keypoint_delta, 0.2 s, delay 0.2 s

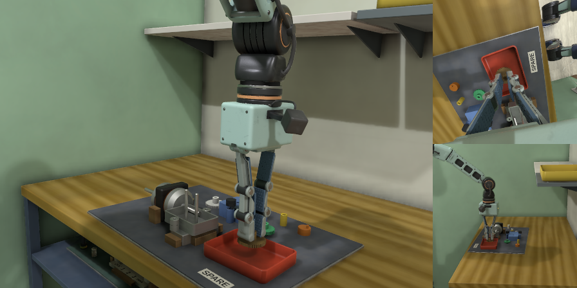R 61 225 539, 0 100 0, -73 0 -68, 12. Base. Camera 288, 1 19 98, 100 -3 0

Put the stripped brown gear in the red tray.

R499504501498500496504501502
